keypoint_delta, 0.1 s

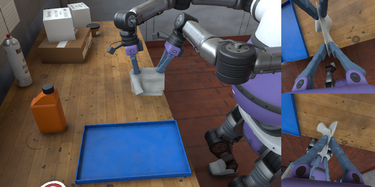R -18 496 823, 18 98 -8, -6 10 99, 4. L 82 494 830, -44 89 -11, -5 10 99, 4. Camera 645, 0 60 80, 100 0 0

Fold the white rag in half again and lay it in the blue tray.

R500493495492496476500500484 L500493469500501497494499507
